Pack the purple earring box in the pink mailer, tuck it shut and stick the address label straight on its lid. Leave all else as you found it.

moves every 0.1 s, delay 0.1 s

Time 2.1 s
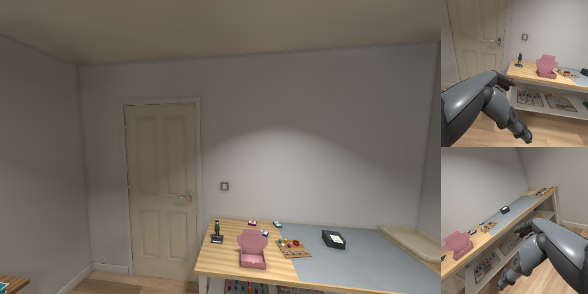C505 R605657310459550576589503546096t517487622i529606624m506607625r482607621e554619188 L461680353569566529525515404096t517513622i529394624m506393625r482393621e410630232 E490505

hold
E500510
E500535
E499569
E499599
E498614
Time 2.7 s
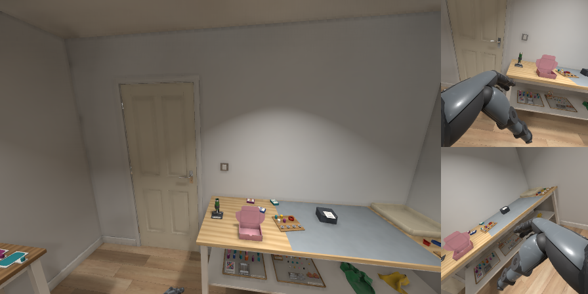C515 R604653310459550576589503546096t517487622i529606624m506607625r482607621e554615188 L461675353569566529525515404096t517513622i529394624m506393625r482393621e410626232 E490515

E499609
E499586
E499552
hold
hold
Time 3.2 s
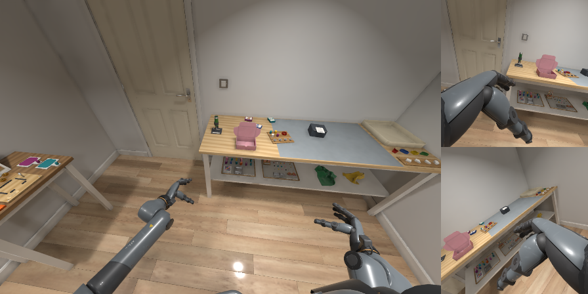C542 R604642315458550576588503547096t517487622i529606624m506607625r482607621e554605193 L460665357569566529526515405096t517513622i529394624m506393625r482393621e410616236 E490542

hold
hold
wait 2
R491493509501495500500t500503501i500497501m500496500r500496500e517496497 L492493499501503505500
R480486519503489499500t500509502i499491501m500491500r501491500e532494497 L483485497501507511500
R470480528504485499500t500511501i499489501m500488500r501488500e546491500 L474477496502510517500
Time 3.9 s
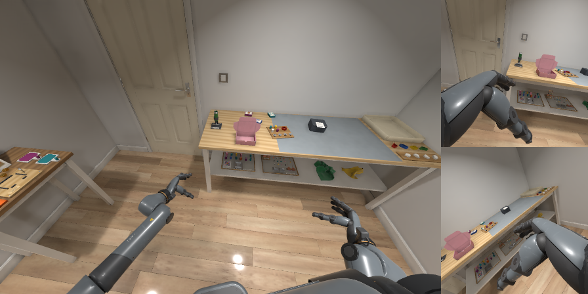C543 R602641317456550575587503549096t517488622i529605624m506606625r482606621e557604193 L458664357568568529524516404096t517513622i529394624m506393625r482393621e408614236 E490543

R464476533505482499500t500511501i499488500m500488500r501489500 L469472495503511520500
R461473534505480498500t500511500i499489500m500488500r501488500 L468471495503512521500
R459472533505479497500t500511500i499488500m500488500r501488500 L468472495502513521500
R457472531504479495500t500511500i499488500m500488500r501488500 L467471495502513522500
R457471528504480494500t500511500i499489500m500488500r501488500 L468472494503513522500
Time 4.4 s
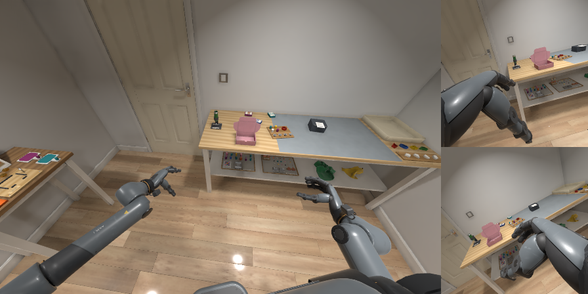C543 R583628333435546560566495575065t517505624i527586625m506587625r484587621e582600198 L442650354544587521496525403096t517513622i529394623m506393625r482393621e386595240 E490543

R456469526504480493500t500510500i500495500m500495500r500495500 L468472494503513521500
R455469524503480491500t500502500i500496500m500495500r500496500 L468472494502513521500
R454469522503480488500t500502500r500498500 L468472494502512521500
R452468521502480486500m500499500 L468473493503512521500
R452467520502481484500t500509499i500494499m500498499 L469473493503513522500
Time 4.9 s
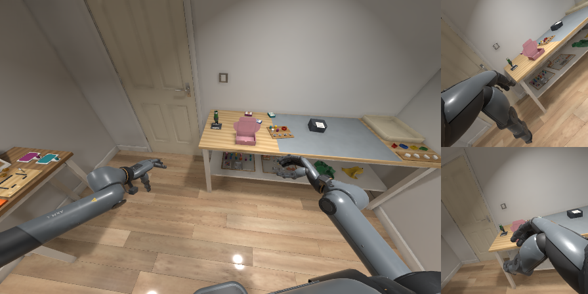C543 R558613346424555536531482593044t517515624i526576625m506576625r485576621e600600218 L423636351511597519464522409096t517513622i529394623m506393625r482393621e373568242 E490543

R452466519503482481500t500501500i500499500m500499500 L468473493502513522500
R453467518503484477500t500501500i500501500 L468474493502512521500
R457468518503487476500e508486572 L469475493502512520500
R466473515503492478500e501487562 L474479494502510518500
R477479511503495483500 L481485496502507513500
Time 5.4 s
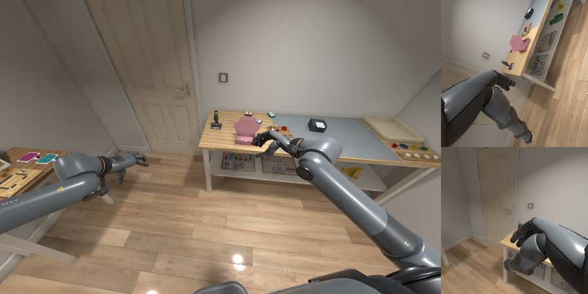C543 R533596356442580516492475596039t517519624i526574625m506574625r485575621e610594253 L405622347477594526438507422096t517513622i529394623m506393625r482393621e370548237 E490543

R488488505502497491500 L490492497501504507500
hold
hold
R501500500
hold
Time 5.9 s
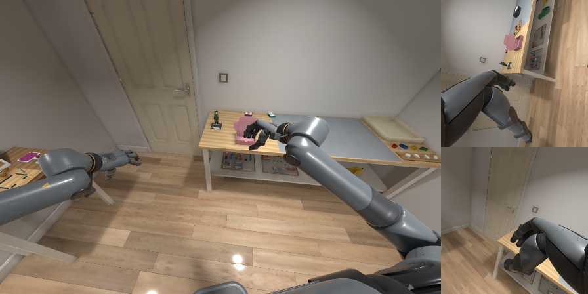C543 R528591359455588516483474595039t517519624i526575625m506574625r485575621e610590266 L399617346468590530432500427096t517513622i529394623m506393625r482393621e370543235 E490543

hold
hold
R499500500 L499500500
L500500500
hold
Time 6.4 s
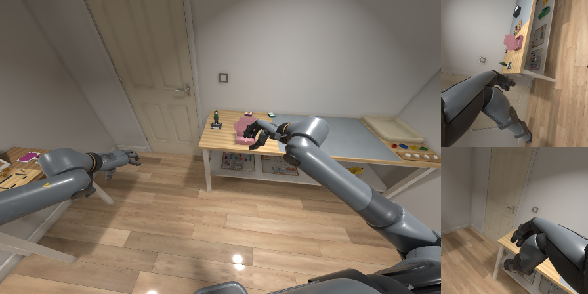C543 R528591359454588516483474595039t517519624i526575625m506574625r485575621e610590266 L399618346468590530432500426096t517513622i529394623m506393625r482393621e370543235 E490543

hold
hold
B501500499
B506500496
B512500490
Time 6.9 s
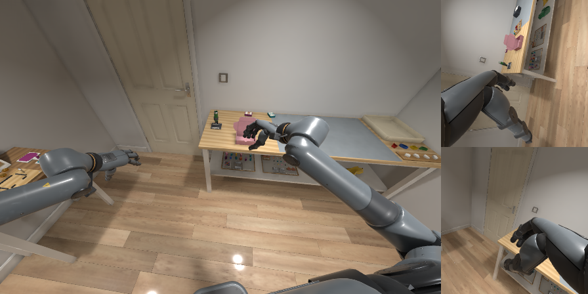C543 R527591359454588516483474595039t517519624i526575625m506574625r485575621e610590266 L399618346468590530432500426096t517513622i529394623m506393625r482393621e370544235 E490543

B518500484
B524499479
B531499474
R501501502 L501501503 B536499471
B542499468
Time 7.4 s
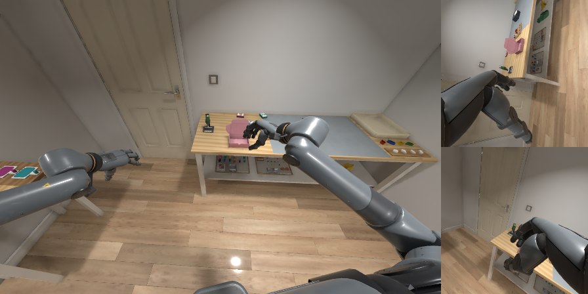C543 R527591359454588516483474595039t517519624i526575625m506574625r485575621e609590266 L399618346468590530432501426096t517513622i529394623m506393625r482393621e370544232 E490543

R501500501 B547498463
B551498458
B555498455
B559497453
B563497449
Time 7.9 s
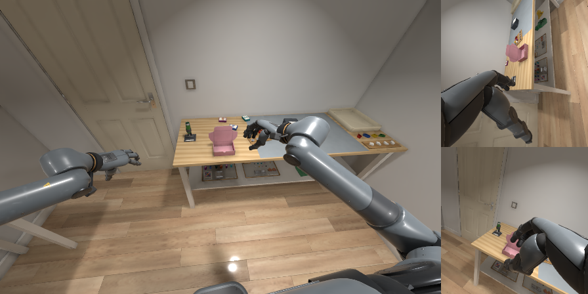C543 R528591359454588516483474595039t517519624i526575625m506574625r485575621e610590265 L399618347468590530432501426096t517513622i529394623m506393625r482393621e370544230 E490543

L502500501 B566497447
B567497447
L501500501 B569496444
B571496442
B572496443
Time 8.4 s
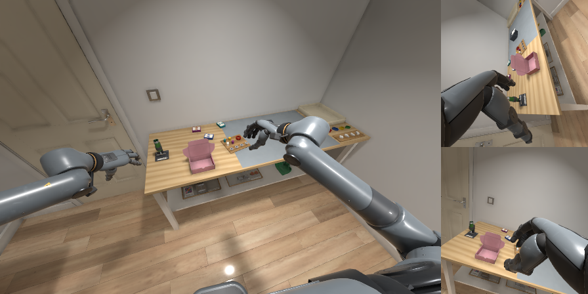C543 R528591359454588516483474595039t517519624i526575625m506574625r485575621e610590265 L400618347468590530432501426096t517513622i529394623m506393625r482393621e371544229 E490543

B572496444
B572496443
B570496444
R502500499 B569496445
B567496446
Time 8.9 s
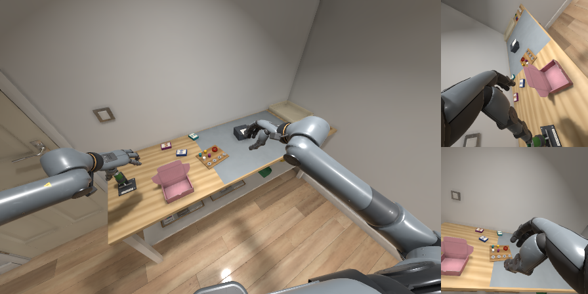C543 R528591359454588516483474595039t517519624i526575625m506574625r485575621e610590264 L400618346468590530432500426096t517513622i529394623m506393625r482393621e371544229 E490543

B565496449
B562497452
B558497456
B554497458
R500499498 B549497461
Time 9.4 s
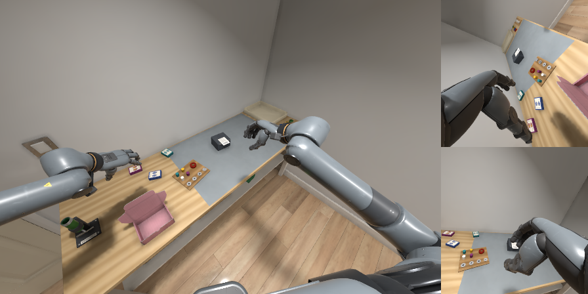C543 R528591359454588515483474595039t517519624i526575625m506574625r485575621e610590264 L400618346468590530432500426096t517513622i529394623m506393625r482393621e370544230 E490543

B544498466
B539498471
L500499497 B534498475
R499499498 L499499498 B528499479
B522499486
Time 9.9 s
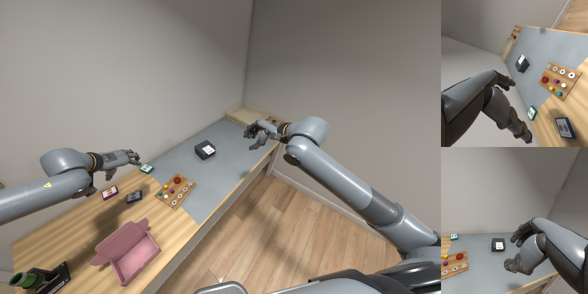C543 R528591359454588516483474595039t517519624i526575625m506574625r485575621e610590265 L399618346468590530432500426096t517513622i529394623m506393625r482393621e370544232 E490543

L499499497 B516499490
B509499494
hold
hold
hold
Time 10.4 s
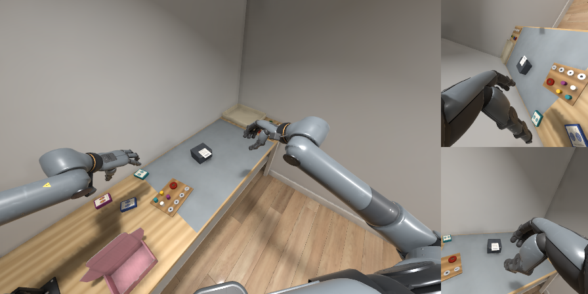C543 R528591359454588516483474595039t517519624i526575625m506574625r485575621e610590265 L399618346468590530432500426096t517513622i529394623m506393625r482393621e370544235 E490543

hold
hold
hold
hold
hold
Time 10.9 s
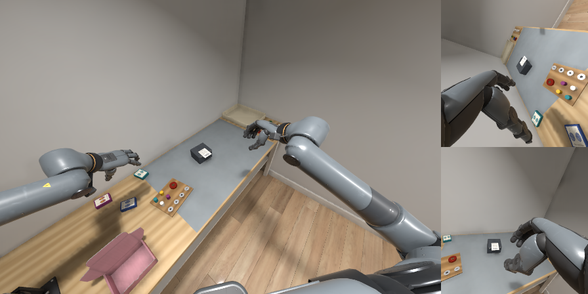C543 R528591359454588516483474595039t517519624i526575625m506574625r485575621e610590266 L399618346468590530432500426096t517513622i529394623m506393625r482393621e370544235 E490543

L500499499
hold
L497500500
L483500501500501500500
L467499502
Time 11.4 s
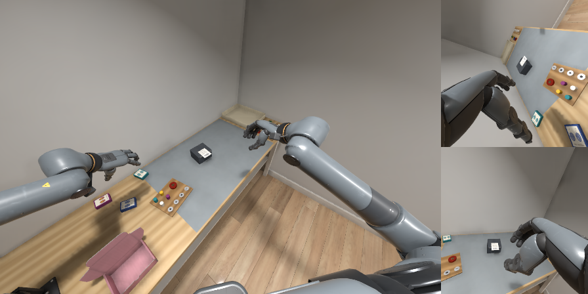C543 R528591359454588516483474595039t517519624i526575625m506574625r485575621e610590266 L398618346468590530432500427096t517513622i529394623m506393625r482393621e370543235 E490543

L452497502500502500500
L442497502500502500500
L439496503500502500500
L439497503499502500500
L441497503500503500500
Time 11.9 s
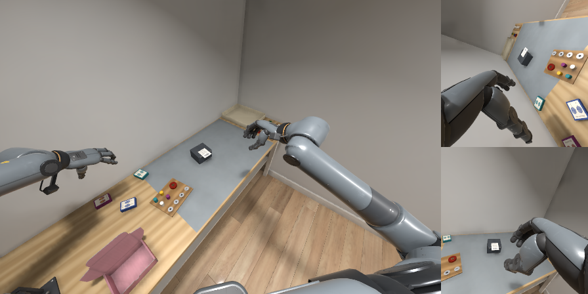C543 R528591359454588516483474595039t517519624i526575625m506574625r485575621e610590266 L370617348469590531430500429096t517513622i529394623m506393625r482393621e370539235 E490543

L441498503500503500500
L440498503500503500500
L442497503500502501500
L452498502500501501500
L465498501500501501500
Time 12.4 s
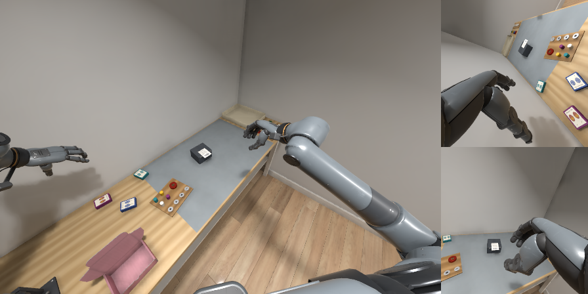C543 R528591359454588516483474595039t517519624i526575625m506574625r485575621e610590266 L339615350471590533426501432096t517513622i529394623m506393625r482393621e371547243 E490543

L481499500
hold
hold
L500499499
hold
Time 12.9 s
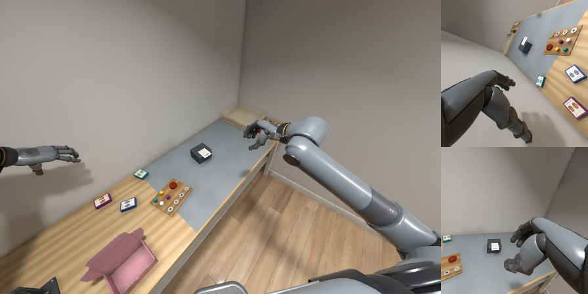C543 R528591359454588516483474595039t517519624i526575625m506574625r485575621e609590266 L332615350471590533426500433096t517513622i529394623m506393625r482393621e372551248 E490543

hold
R500501500 L500501500
R500504500e500504500 L500504500e500501502
R500509500e500509500 L500508500e501506502
R500513500e500514500 L500512500e500513501
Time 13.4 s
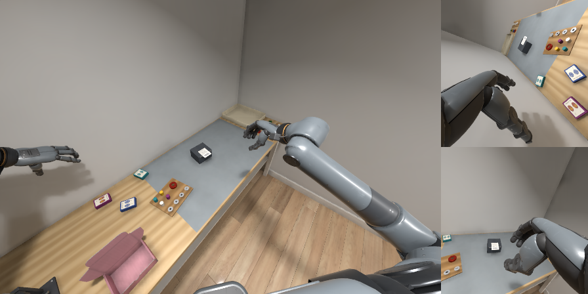C543 R528591359454588516483474595039t517519624i526575625m506574625r485575621e610590266 L332615350470590533426500433096t517513622i529394623m506393625r482393621e372550248 E490543

R500517500e500517500 L500517500e500518501
R500520500e500520500 L500521500e500520501
R500524500e500522499 L500524500e500522501
R500526500e500523498 L500526500e500524501
R500524500e500522499 L501524500e500523501
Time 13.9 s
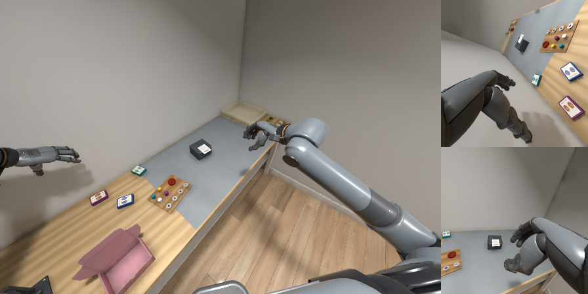C543 R528592359454588516483474595039t517519624i526575625m506574625r485575621e610589266 L332616350470590533426500433096t517513622i529394623m506393625r482393621e372549248 E490543

R501521500e500521500 L501521500e500522501
R501520500e500521500 L500520499e500521501
R500520500e500521500 L500521499e500521501
R500520500e500521500 L500519500e500520501
R500520500e500521500 L500520500e500521501
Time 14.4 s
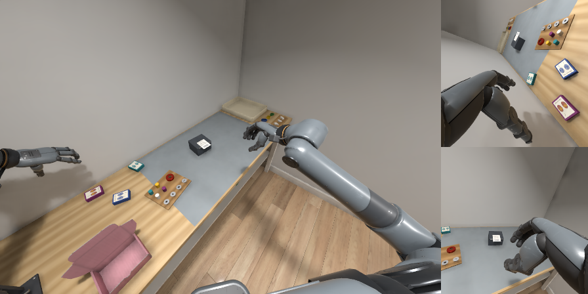C543 R528593359454588516483474595039t517519624i526575625m506574625r485575621e609590265 L332617350470590533426500433096t517513622i529394623m506393625r482393621e372550249 E490543

R500520500e500521500 L500520500e500521500
R500521500e500520500 L501521500e500521501
R500520499e500520500 L501520500e500521501
R500520499e500520500 L500520500e500521501
R500518500e500520501 L500519500e500520501
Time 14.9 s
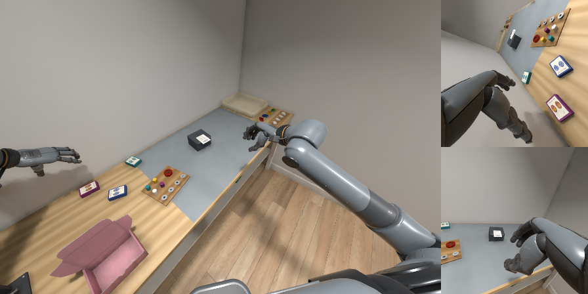C543 R528593359454588516483474595039t517519624i526575625m506574625r485575621e609590265 L332617350470590533426500433096t517513622i529394623m506393625r482393621e372550249 E490543

R500520500e500520500 L500520499e500520501
R501520500e500520500 L500520499e500520500
R500521500e500521500 L500521500e500521501
R500520500e500520501 L500519500e500521501
R500521500e500520500 L500520500e500521501
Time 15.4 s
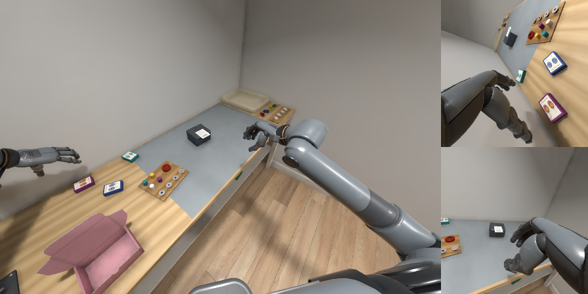C543 R527593359454588516483474595039t517519624i526575625m506574625r485575621e609590265 L332617350470590533426500433096t517513622i529394623m506393625r482393621e372550249 E490543

R500520500e500520500 L501520500e500520501
R500520500e500521500 L501521500e500521501
R500519500e500521500 L500519500e500521500
R500520500e500520500 L500520499e500520501
R500520500e500520500 L500520499e500520501
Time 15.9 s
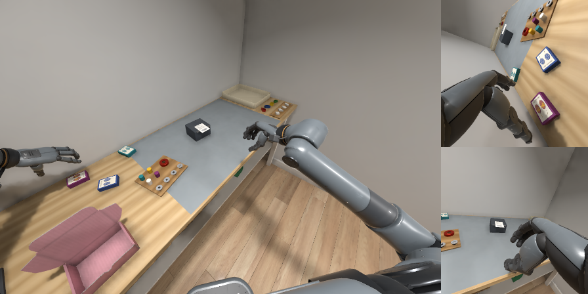C543 R528593359454588516483474595039t517519624i526575625m506574625r485575621e609590265 L332617350470590533426500433096t517513622i529394623m506393625r482393621e372550248 E490543

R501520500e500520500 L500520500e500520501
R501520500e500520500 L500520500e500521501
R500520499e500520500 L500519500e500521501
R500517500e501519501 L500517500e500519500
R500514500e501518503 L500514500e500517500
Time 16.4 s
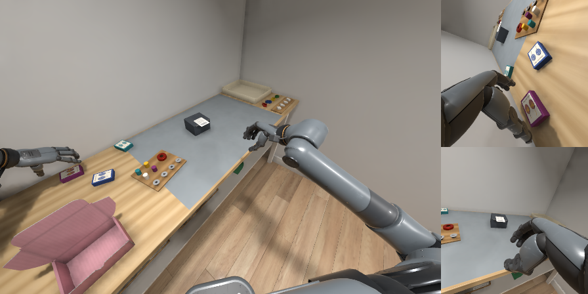C543 R528593359454588516483474595039t517519624i526575625m506574625r485575621e609590265 L332617350470590533426500433096t517513622i529394623m506393625r482393621e372550248 E490543

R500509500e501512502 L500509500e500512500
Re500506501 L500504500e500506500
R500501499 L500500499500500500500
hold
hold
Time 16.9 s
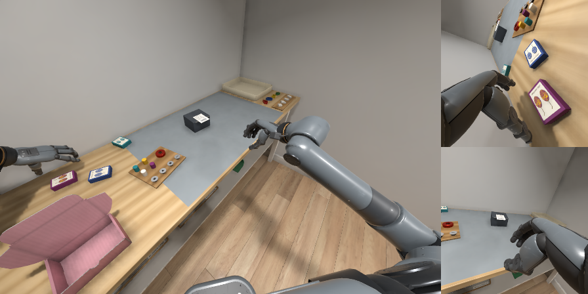C543 R528591359454588516483474595039t517519624i526575625m506574625r485575621e610590266 L332615350471590533426500433096t517513622i529394623m506393625r482393621e372550248 E490543

hold
L503501494499501499500
L507502486498501498500
L510502479497501498500
L512501477497502498500
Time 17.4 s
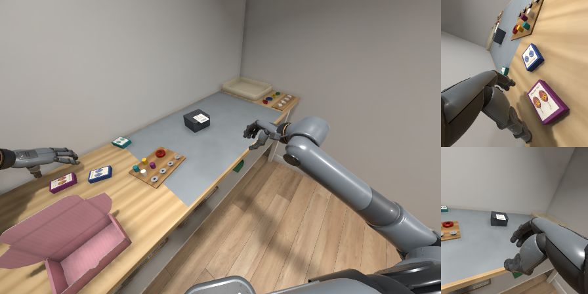C543 R528591359454588516483474595039t517519624i526575625m506574625r485575621e610590266 L334615346472591531425500434096t517513622i529394623m506393625r482393621e371549245 E490543

L511501479497502497500
L508502484
L504501492499501499500
hold
L500500500
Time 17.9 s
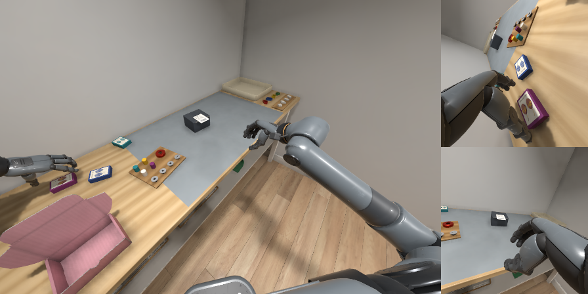C543 R528591359454588516483474595039t517519624i526575625m506574625r485575621e610590266 L338616338476593529423500436096t517513622i529394623m506393625r482393621e370545237 E490543

hold
L500500499
R500500500 L502500496
L503500493
L503500495
L501500498
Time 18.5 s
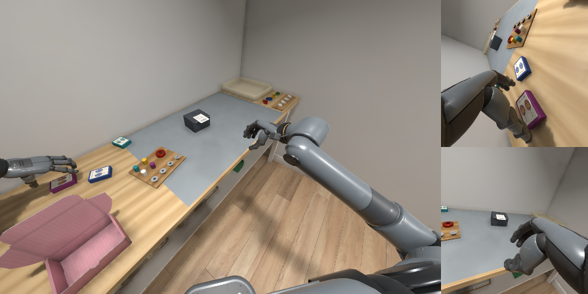C543 R528591359454588516483474595039t517519624i526575625m506574625r485575621e610590266 L339616336476593529423500436096t517513622i529394623m506393625r482393621e370544236 E490543

hold
hold
L498506502t500498500i500501500m500501500r500503500
L497513504t500491503i500505502m500503501
L495519505t500496501i500503501m500503500
L495521506t500501500i500501500
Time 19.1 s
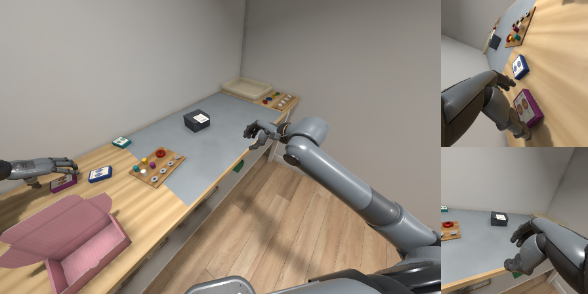C543 R528591359454588516483474595039t517519624i526575625m506574625r485575621e609590266 L338619337476593529423500436096t517508623i529397624m506395625r482396621e370545237 E490543

L496518505
L497513504500500500500
L498506502i500499500
hold
hold
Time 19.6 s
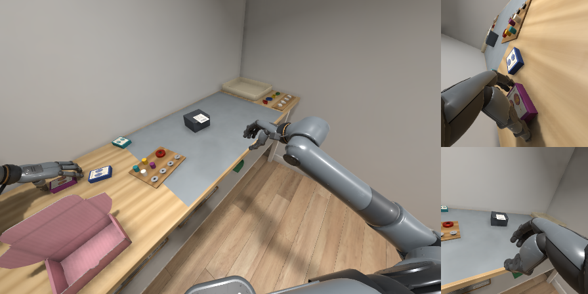C543 R528591359454588516483474595039t517519624i526575625m506574625r485575621e610590266 L336627339476593528423500436096t517511623i529396624m506396625r482396621e371552241 E490543

hold
hold
hold
L500499500
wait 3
Lt500495501i499507500m500505500r501506500
Lt500489501i499513500m500511500r501511500
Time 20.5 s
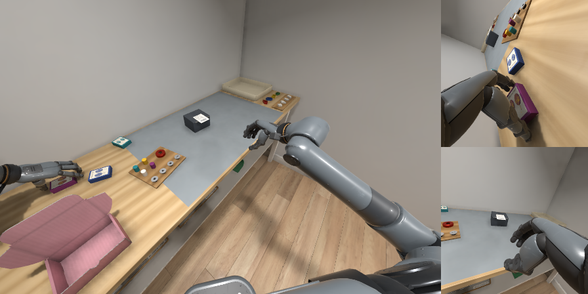C543 R528591359454588516483474595039t517519624i526575625m506574625r485575621e610590266 L336626339476593529423500436096t517510623i529397624m506396625r482396621e370551241 E490543

Lt500488501i499512500m500512500r501512500
Lt500488500i499511500m500512500r501512500
Lt500496500i500501500m500512500r501512500
Lt500499500i500502500m500499500r500504500
Lt500493501i500504500
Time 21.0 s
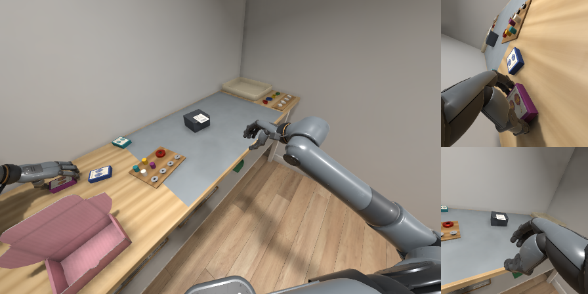C543 R528591359454588516483474595039t517519624i526575625m506574625r485575621e610590266 L336626339476593529423500436074t517501623i528410625m506411625r484415621e371551241 E490543

Lt500488502i500506501m500498500
Lm500502500
Lt501489501i499508501m500504500r500501500
Li499509500
hold
Lr500501500
L500496500
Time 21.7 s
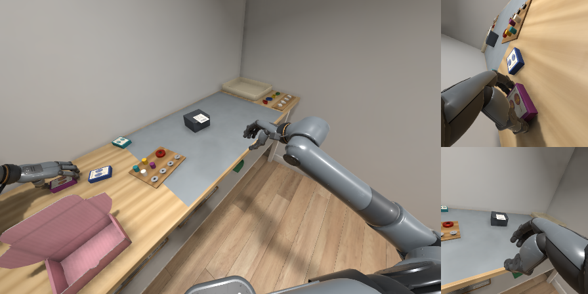C543 R528591359454588516483474595039t517519624i526575625m506574625r485575621e610590266 L336626339476593529423500436073t516499624i528410625m506409625r484415621e370551241 E490543

L500488500
L500473500e499485496
L501458500e500478492
L511454501499502500500e500478491
L529462503496504499500e501480492
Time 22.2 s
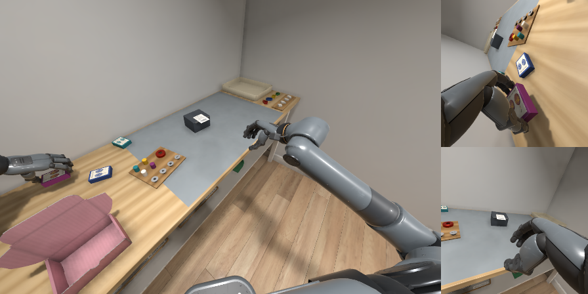C543 R528591359454588516483474595039t517519624i526575625m506574625r485575621e610590266 L337613339476593529423500436073t516499624i527410625m506409625r484415621e370546239 E490543

L544476506495506498500
L554491507494507498500
L558500507494508499500
L559502506495508499500
L559500505496508499500
